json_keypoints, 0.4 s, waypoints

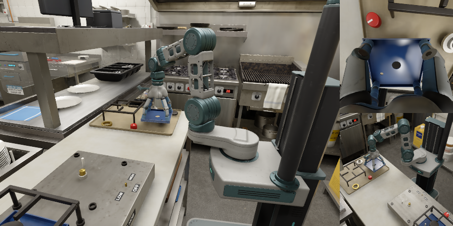R 447 -242 974, 0 0 -100, -71 -71 0, 156, tips 0 -88 160, 87 0 160, 0 87 160, -87 0 160. Base. Camera 268 750 1400, 10 -92 -39, -99 -12 2
{"arm": {"points": [446.6, -241.6, 1094.2, 509.1, -179.3, 974.4, 384.7, -303.9, 974.1], "thumb": [0.0, -87.6, 159.7], "index": [87.4, 0.0, 160.4], "middle": [0.0, 87.4, 160.2], "ring": [-87.5, 0.0, 160.1]}, "base": [0.0, 0.0, 0.000]}

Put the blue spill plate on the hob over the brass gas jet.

{"arm": {"points": [461.1, -190.1, 1104.2, 501.7, -109.2, 984.5, 419.7, -269.9, 984.0], "thumb": [0.0, -106.7, 150.5], "index": [106.5, 0.0, 150.6], "middle": [0.0, 106.4, 151.0], "ring": [-106.5, 0.0, 150.9]}, "base": [0.2, 0.0, -0.001]}
